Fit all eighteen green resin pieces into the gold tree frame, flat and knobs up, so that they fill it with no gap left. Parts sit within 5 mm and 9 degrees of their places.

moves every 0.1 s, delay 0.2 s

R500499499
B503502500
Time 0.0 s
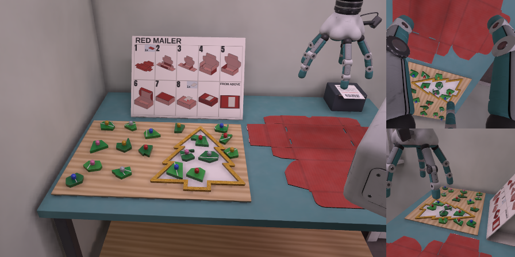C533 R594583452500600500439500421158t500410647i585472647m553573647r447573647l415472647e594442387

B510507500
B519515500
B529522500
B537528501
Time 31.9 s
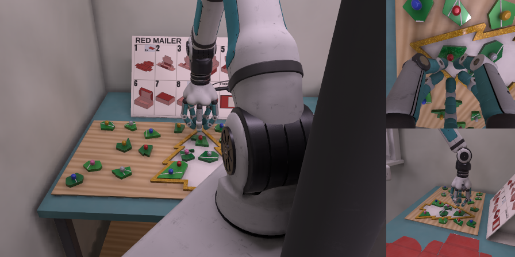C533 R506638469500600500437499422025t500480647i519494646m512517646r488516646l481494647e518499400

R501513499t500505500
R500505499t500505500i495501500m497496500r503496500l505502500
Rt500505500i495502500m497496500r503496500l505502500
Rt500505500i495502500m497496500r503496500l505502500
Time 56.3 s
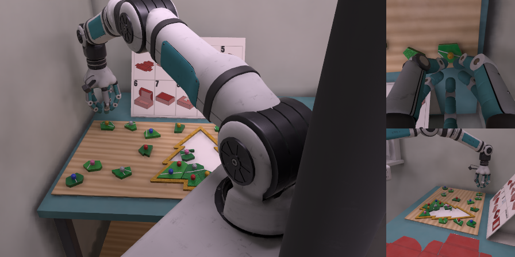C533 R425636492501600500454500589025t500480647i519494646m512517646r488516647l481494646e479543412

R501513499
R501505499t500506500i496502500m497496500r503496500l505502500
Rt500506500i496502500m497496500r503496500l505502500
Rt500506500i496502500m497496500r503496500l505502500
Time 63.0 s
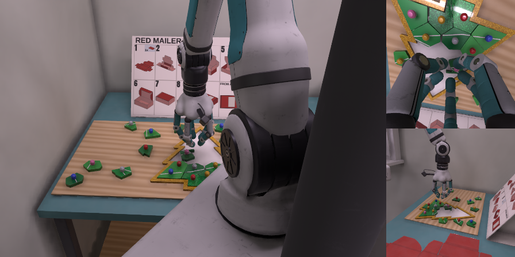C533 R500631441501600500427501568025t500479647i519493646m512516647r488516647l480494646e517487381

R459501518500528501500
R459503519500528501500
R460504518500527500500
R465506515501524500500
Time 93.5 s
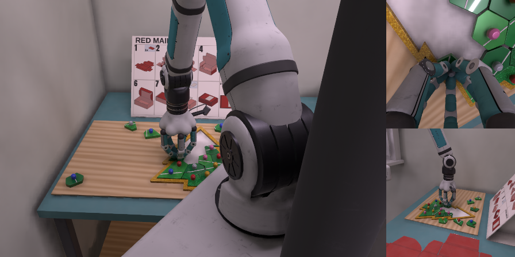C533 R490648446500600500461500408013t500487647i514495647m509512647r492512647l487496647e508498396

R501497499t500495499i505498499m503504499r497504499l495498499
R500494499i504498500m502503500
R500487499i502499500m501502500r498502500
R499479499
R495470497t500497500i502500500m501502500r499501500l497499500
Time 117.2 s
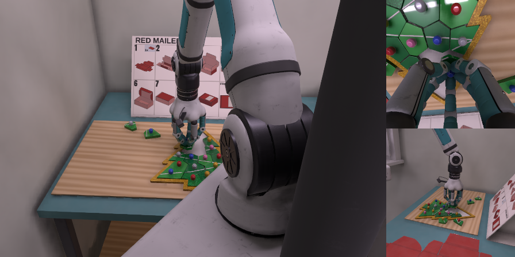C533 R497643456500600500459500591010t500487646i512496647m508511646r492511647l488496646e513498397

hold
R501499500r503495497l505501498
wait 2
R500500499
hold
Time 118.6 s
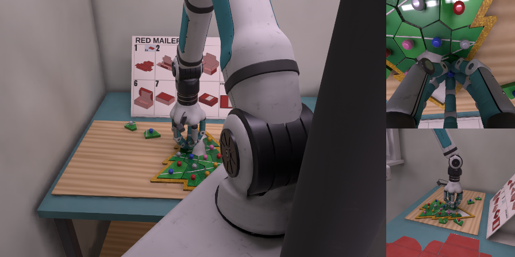C533 R497647456500600500457500590010t500487646i512496647m508511646r492510647l488496647e512501400

R500500499
hold
hold
Ri496501499m498498499r503497498l504501498
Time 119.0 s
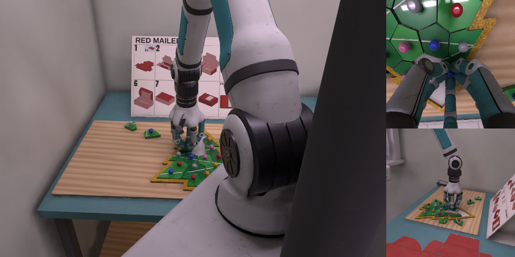C533 R496648456500600500457500590010t500487646i512496647m508511646r492510647l488496647e511501400

Rt500501499i499500499m499499499r501499499l502501499
Rt500499500i501500500m500501500r500501500l499500500
hold
Rt500499500i501500500m501501500r499501500
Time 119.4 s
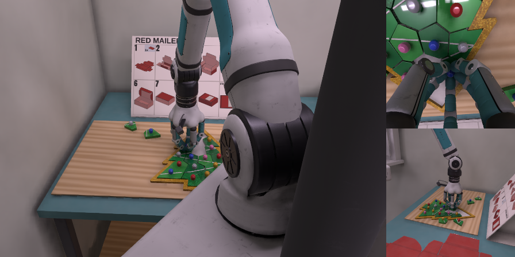C533 R496648456500600500457500590012t500487646i513496647m508511646r492511647l487496647e511501400

R501499499t500499500i501500500l499499500
R501497499t500497500i503499500m502502500r498503500l497499500
R501494499l496498500
R501487499i503499500l496499500
R501479499r500501500l498500500
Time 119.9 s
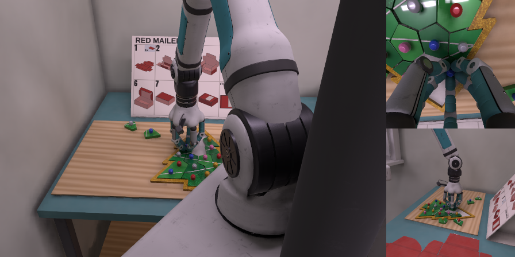C533 R496647456500600500457500590017t500484646i515495647m509513646r490513647l485494647e511500400

R506470499500502500500t500497500i504499500m502503500r499502500l497500500
R512466498500505500500i503499500
R519474498500508500500t500497500
R526485498500511500500
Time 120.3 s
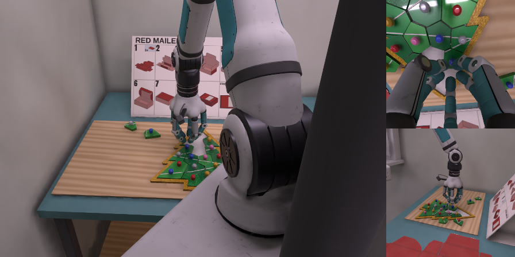C533 R498637456500600500459500591021t500482646i518494647m511515646r489515647l482494647e513496395

R535493498499514500500
R541495497500517500500
R544499496500518500500
R543502496500518500500
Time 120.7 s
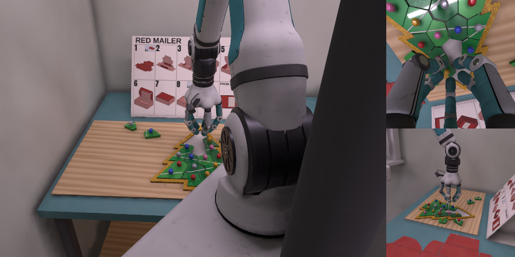C533 R510631455500600500476500597024t500480646i519494647m512517646r488516647l481494647e519491390

R537505497500515499500
R530506497500512499500
R522498498500509499500
R515489498500506500500
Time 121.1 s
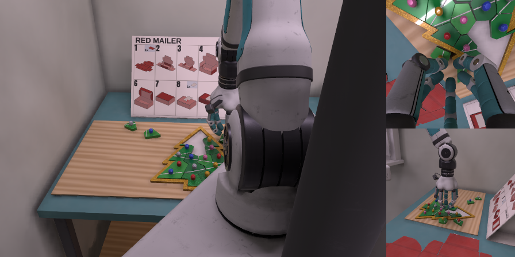C533 R527633454500600500500500600024t500480646i519494647m512517646r488516647l481494647e527491390

R507490499500503500500
R502496499
hold
hold
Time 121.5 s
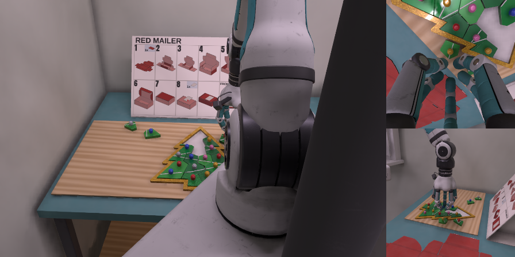C533 R532630454500600500508500600024t500480646i519494647m512517646r488516647l481494647e530490388

R498514497
R497528495
R497535495
R498533497t500501500i498501500m499499500r501498500l502501500
R499525498t500505500i495502500m497496500r503496500l506502500
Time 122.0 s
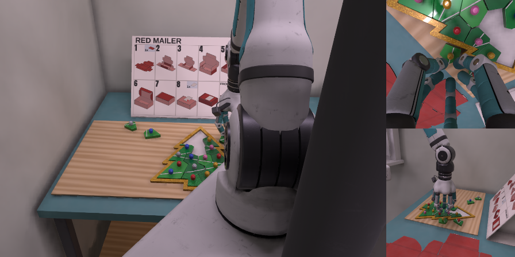C533 R531638452500600500507500600024t500480646i519494647m512517646r488516647l481494647e529494394

R500514499r503496500
R500505499t500505500i494502499m497496500r503495499l506502499
Rt500505500i494502499m497496500r504495499l506502499
Rt500505500i495501500m497496500r503496500l506502500
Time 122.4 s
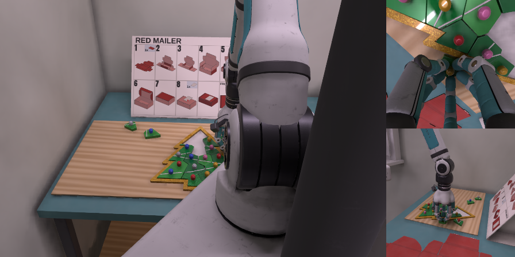C533 R531648452500600500507500600017t500484647i516495647m510514647r491513647l485495647e529498399

Rt500505500i500499500m497496500r501500500l501500500
Rt500502499i497501498m498497498r502497498l504501498
Rt500504497i493502496m496495496r504494496l507502495
Rr504494496
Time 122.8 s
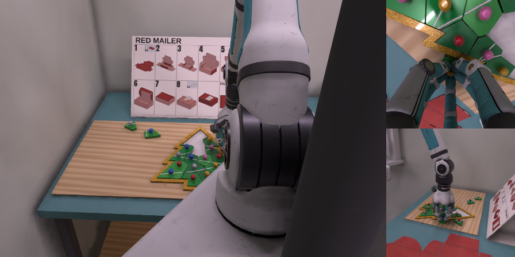C533 R531648452500600500507500600011t500487648i513496648m508511648r492511648l488496648e529498399

hold
R500494499i494502497m497495497
R500486499
R500476499500498500500
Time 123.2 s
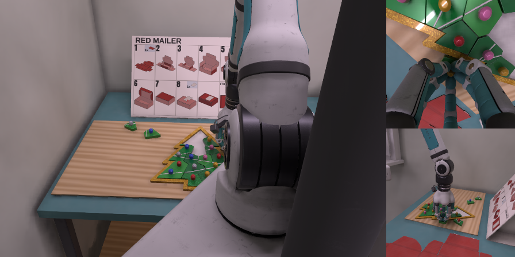C533 R531648452500600500507500600010t500487647i513496647m508511647r493510647l488496647e529498399

R499470499500495500500
R496475500500487500500
R493486500500478500500
R490493500500469500500
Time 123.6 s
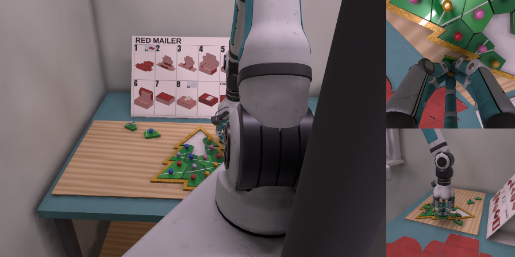C533 R531639452500600500504500600010t500487647i513496647m508511647r493510647l488496647e529493393

R489495500500463500500
R488495500500461500500
R487496500500460500500
R488497500500460500500
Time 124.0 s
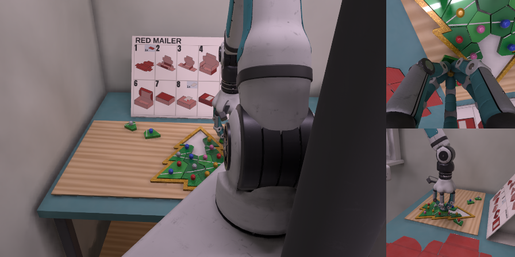C533 R526635452500600500455500589010t500487647i513496647m508511647r493510647l488496647e527491390

R488497501500460500500
R488497501500460500500
R488498500500460500500
R488499500500460500500
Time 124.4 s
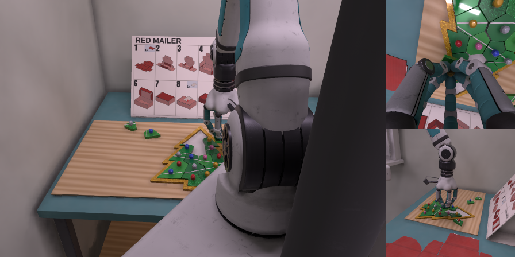C533 R521634453500600500417500555010t500487647i513496647m508511647r493510647l488496647e525491390

R488500500500460500500
R488501500500460501500
R487501500500460501500
R488502500500460500500
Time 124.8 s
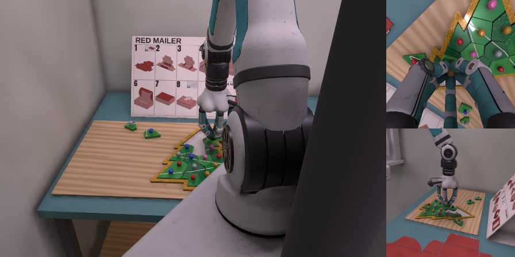C533 R516633453501600500400501499010t500487647i513496647m508511647r493510647l488496647e523491390

R488503500501460500500
R488503500501460500500m496496497r502495497l506501497
R488503500500461500500
R490504500500466500500
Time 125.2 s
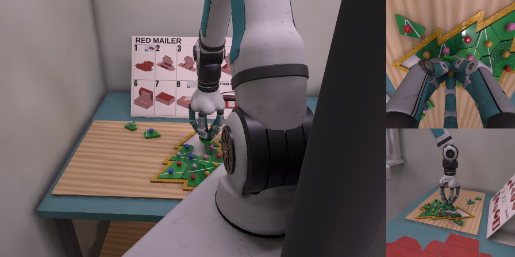C533 R511635453500600500418500442010t500487647i513496647m508511647r493510647l488496647e520492391

R492507500500473500500
R496514499500483501500
R498520499500492501500
R500514499
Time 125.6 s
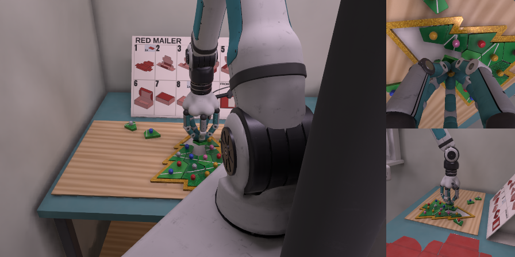C533 R506637454500600500456500410010t500487647i513496647m507511647r492510646l488496647e518494393

hold
R501499499
hold
R500500499
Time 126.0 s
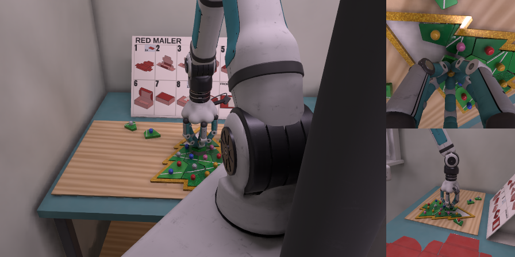C533 R505643454500600500463500407010t500487647i513496647m507511647r492510646l488496647e517497396

R500503499
R500506499500501500500
R501508500
R501508499
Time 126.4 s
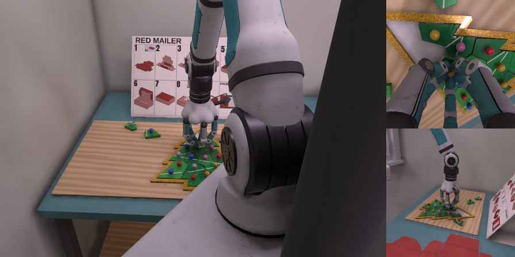C533 R505644454500600500462500407010t500487647i513496647m507511647r492510646l488496647e517497397

R501506498
R501504498
R500502498m497495497r503496498l505502497
hold
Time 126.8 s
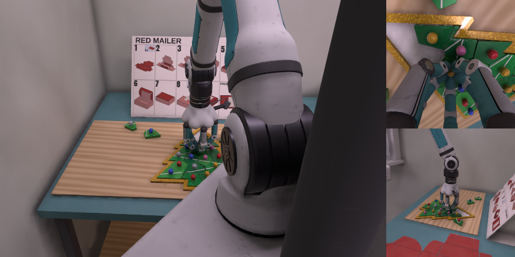C533 R506647453500600500462500408010t500487647i513496647m507511647r492510646l488496647e516499399

R500500499
hold
hold
Rt500503499i495501498m498497498r503497498l504502498
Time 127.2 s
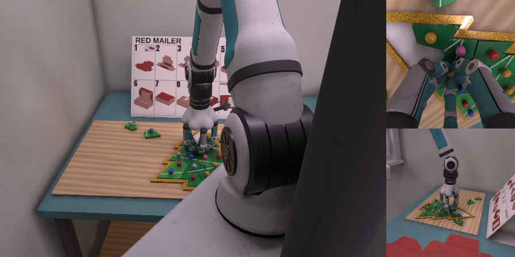C533 R505648453500600500462500408010t500487647i513496647m507511647r492510647l488496647e516499399

R501500499500499500500t500501499i498500499m499499499r501499499l501501499
Rt500499500i501500500m500501500r499500500l499500500
Rr499501500
R501499499t500499500i501500500m501501500
Rt500499500i501500500r500501500l499499500
R500497499t500497500i503499500m502502500r498503500l497499500
R500494499t500497500i503499500m502503500l496499500
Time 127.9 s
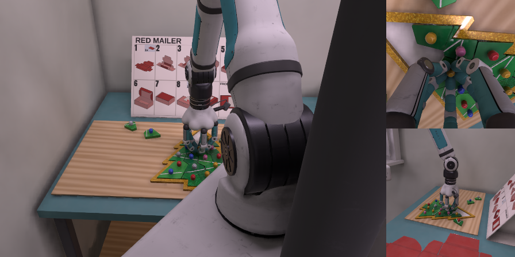C533 R506648453500600500463500407014t500485647i514496647m508512647r491512647l486496647e516499399

R500487500m502502500l497499500
R500479500500501500500l499499500
R496470502t500497500i503499500m502502500r498503500l497499500
R490467505500501500500
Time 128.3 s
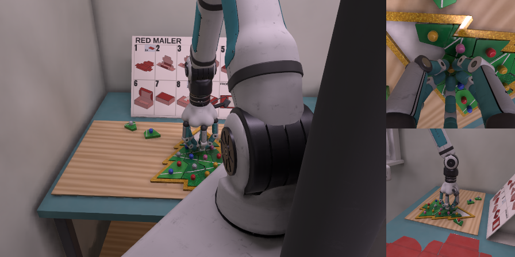C533 R505644453500600500462500407019t500483647i517495647m510515647r489514647l483495647e517498398

R482474510500502500500
R476485514500502500500
R468492520500502500500
R462495523500503500500
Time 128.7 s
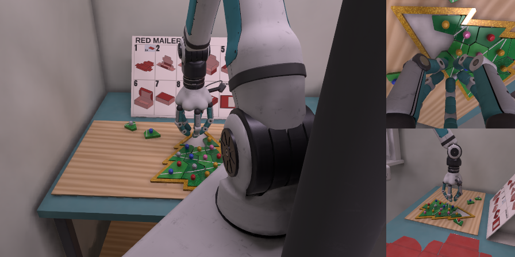C533 R500633456500600500460500408024t500480647i519494647m511516647r488516647l481494647e516493391

R459496525500504500500
R459496525500504500500
R459497524500503500500
R459499524500503501500
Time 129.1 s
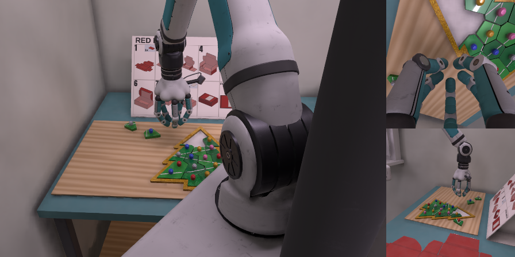C533 R481631468501600500455500411025t500480647i519494647m512516647r488517647l481494647e507500397

R459500524501504501500
R459501525501504501500
R459503524501503501500
R461505524500503500500
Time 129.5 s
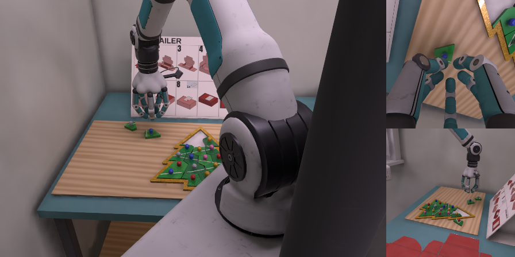C533 R463631479500600500451500413025t500480647i519494647m512516647r488517647l481494647e498509403

R466506520500503500500
R473505516
R480496512501501501500
R486488508501501501500
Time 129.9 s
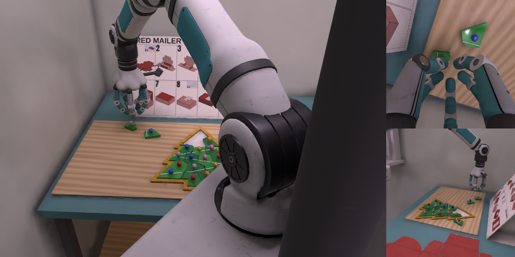C533 R449633487501600499447500415025t500480647i519494647m512516647r488517647l481494647e492520408

R493489503
hold
hold
R501499500
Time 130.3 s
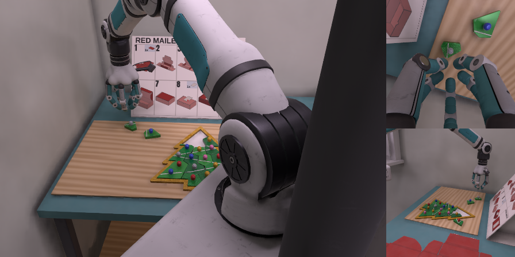C533 R444630490500600500447500415025t500480647i519494647m512516647r488517647l481494647e489524409

R501501500
R504514501
R506527502
R506534502
R504533501t500502500i498500500m499498500r502498500l502500500
R502524499t500505500i495501500m497496500r504495500l506501500
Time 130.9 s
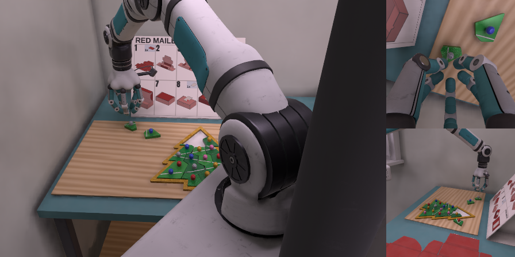C533 R445637491500600500447500415025t500480647i519494647m512516647r488517647l481494647e489527411

R501514499t500505500i495501500m497496500
Rt500505500i494502500m497495500r504495500l506502500
R501501499t500505500i494502500m497495500r504495500l506502500
Rt500505500i494502500m497495500r504495500l506502500
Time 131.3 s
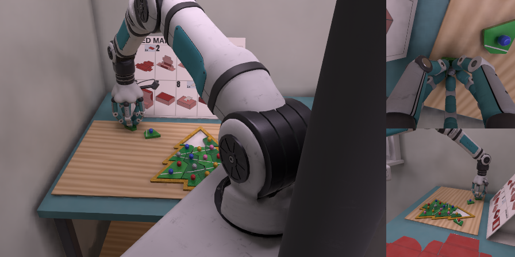C533 R446648491500600500447500415016t500484647i515495647m509513647r491513647l485495647e488533414

Rt500502500i498501499m498498499r501498499l503501499
Rt500504498i493502496m496495496r504494496l506502496
Rt500504497i493502495m496494495r504494495l507502495
Rt500504497m496495496
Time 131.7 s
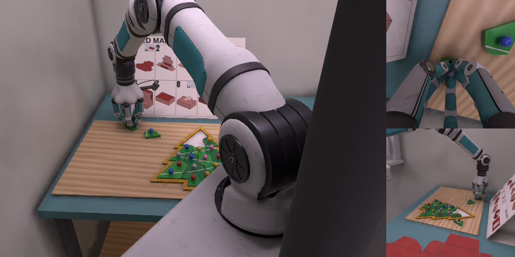C533 R446648491500600500447500415011t500487648i513496648m508511648r492511648l488496648e488533414

R501498499l506502496
R501493499
R501486499
R501476499500502500500
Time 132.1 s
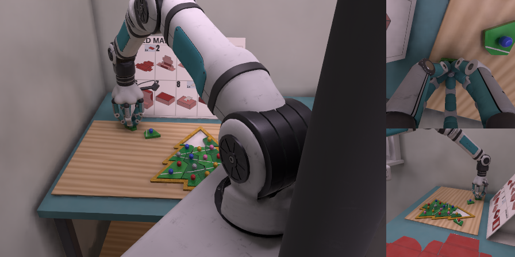C533 R446648491500600500447500415010t500487647i512496647m508510647r492510647l488496647e488533414

R503470498500506500500
R507475496500513500500
R513486494500522500500
R518493492500531500500
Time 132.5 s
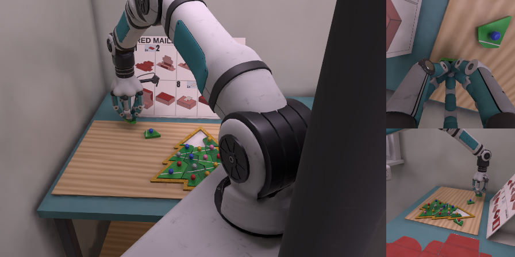C533 R447639491500600500443500418010t500487647i512496647m508510647r492510647l488496647e489528412

R521495490500537500500
R522496489500540500500
R522496489500541500500
R523496490500541500500
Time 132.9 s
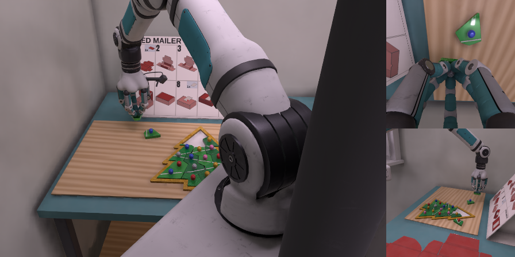C533 R453635488500600500414500449010t500487647i512496647m508510647r492510647l488496647e493520409

R523496490499541500500
R522497489499541500500
R522497489500541500500
R522498489500540500500
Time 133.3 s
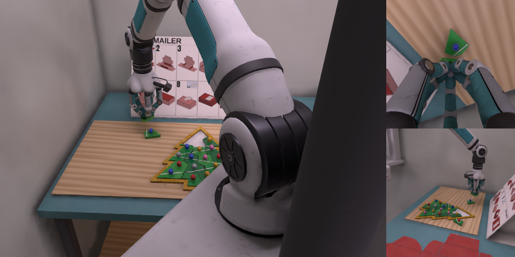C533 R463634484500600500400500507010t500487647i512496647m508510647r492510647l488496647e498514407

R523498489500540500500
R523499489500541499500
R522499489500541499500
R522499490500541500500
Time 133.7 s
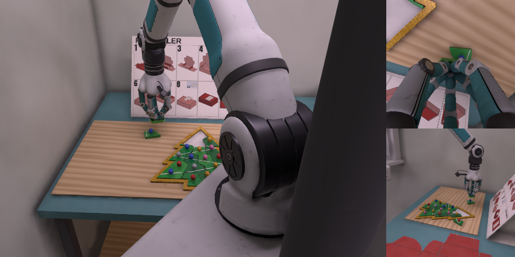C533 R474633479500600500427500568010t500487647i512496647m508510647r492510647l488496647e504507403

R523499489500540500500
R523500489500540500500
R522501489500541500500
R522501489500541500500
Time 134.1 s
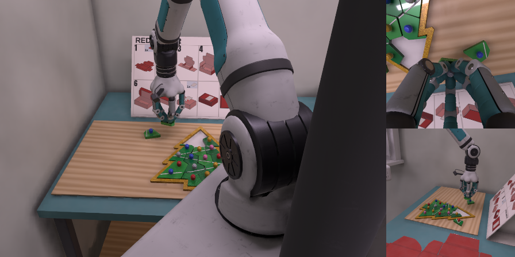C533 R482633475500600500472500596010t500487647i512496647m508510647r492510647l488496647e507504402

R523501490500541500500
R523502489500541500500
R522502489500541500500
R522502489500540500500
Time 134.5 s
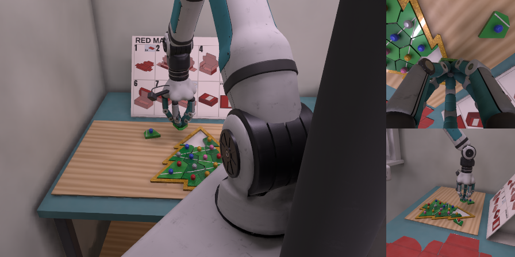C533 R492634471500600500532500595010t500487647i512496647m508510647r492510647l488496647e511501400

R522502490500539500500
R519503491500534500500m498495498r505496497
R515507492500527500500
R509514495500517500500
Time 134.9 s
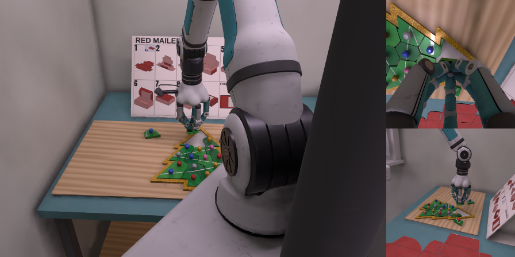C533 R502636466500600500584500555010t500487647i512496647m508510647r492510647l488496647e516498398

R504520497500508500500
R501514499
Rm496495497r504495497
hold
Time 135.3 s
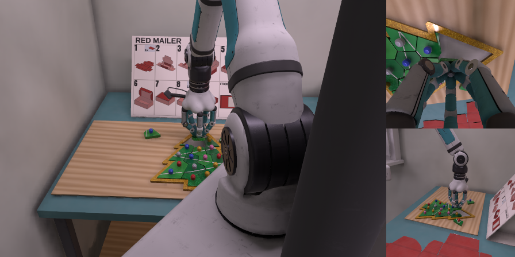C533 R505642464500600500593500536010t500487647i512496647m508510647r493511647l488496647e517500401

hold
R501499499
hold
R501501499500501500500
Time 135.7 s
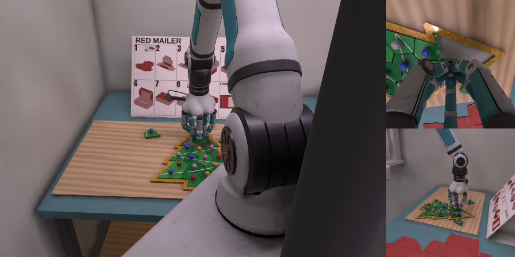C533 R505643464500600500593500536010t500487647i512496647m508510647r493510647l488496647e517501401

R501504499500502500500
R501507500
R500508500
R501508498
R502505496i494502497l505502498
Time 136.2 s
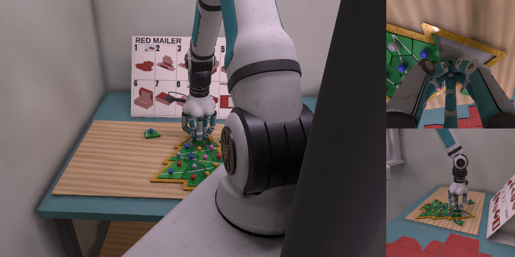C533 R505645465500600500594500534010t500487647i512496647m508510647r493510647l488496647e517503403

R503502496
R501501498
hold
R500500499
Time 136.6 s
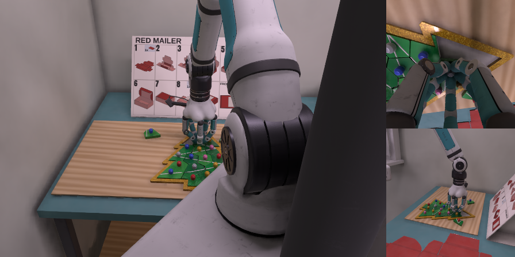C533 R506648464500600500594500534010t500487647i512496647m508510647r493511647l488496647e517503404

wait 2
Rt500502498i497501498m498497498r502497498l503501498
Rt500501500i499500500m499500500r500499500l501500500
Rt500499500i501500500m500501500r500501500l499500500
Ri501500500m501501500r499501500l499500500
Rt500499500i501500500m501501500r499501500l499500500
R501499499t500499500i502500500m501501500r499501500l498500500
R501497499t500496500i505498500m503504500r497504500l495498500
